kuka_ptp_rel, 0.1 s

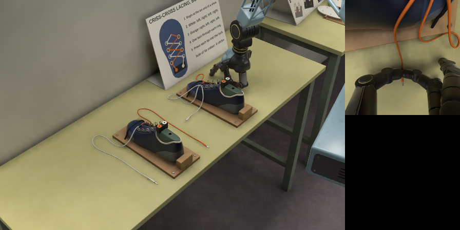R joints 42 67 6 90 -11 15 -5, 645 -446 6, 14 -6 -99, 90 -42 15, 0, tips 0 -11 159, 30 98 175, 0 7 161, -30 98 175. Torso joints 694. Base. Camera 60 969 1087, 41 -66 -63, -86 -52 -2

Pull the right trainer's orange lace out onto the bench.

GRIP(6.5)
SET_thumb({thumb_x 0.0, thumb_y -3.3, thumb_z 2.0})
SET_index({index_x 0.0, index_y 2.1, index_z -1.3})
SET_middle({middle_x 0.0, middle_y 6.0, middle_z 2.0})
